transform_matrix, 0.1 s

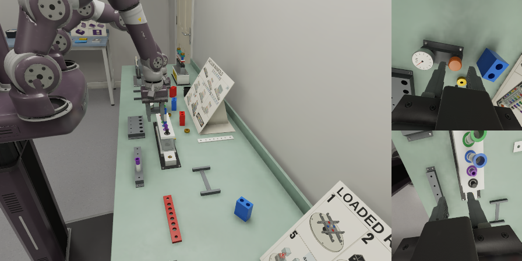R 385 -50 981, 0 0 -100, 99 -10 0, 40. L 494 335 871, 0 0 -100, 99 -10 0, 42. Base. Camera 241 -871 1436, 31 79 -53, 94 -34 4
right matrix: 0.101 0.995 0.005 0.385 0.995 -0.101 0.004 -0.050 0.005 0.004 -1.000 0.981; gripper: 0.040
left matrix: 0.104 0.995 0.000 0.494 0.995 -0.104 -0.005 0.335 -0.005 0.000 -1.000 0.871; gripper: 0.042
base: 0.000 0.000 0.000

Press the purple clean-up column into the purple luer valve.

right matrix: 0.100 0.995 0.001 0.354 0.995 -0.100 -0.001 -0.087 -0.001 0.001 -1.000 0.958
left matrix: 0.104 0.995 0.000 0.494 0.995 -0.104 -0.004 0.336 -0.004 0.000 -1.000 0.871
